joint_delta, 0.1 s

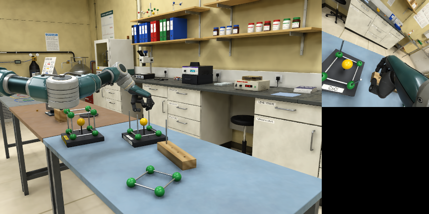R joints 78 52 -73 90 -130 74 -124, 665 -268 166, 5 -1 -100, 96 -29 5, 11, tips 18 29 106, 18 65 108, 7 44 72, -10 41 62, -22 39 56. Torso joints 706. Base. Camera 102 -1274 421, 54 82 -20, 83 -55 -2

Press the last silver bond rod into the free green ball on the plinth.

R504508507420533466428501t500500500i500500501m500500502r500500502l500500501
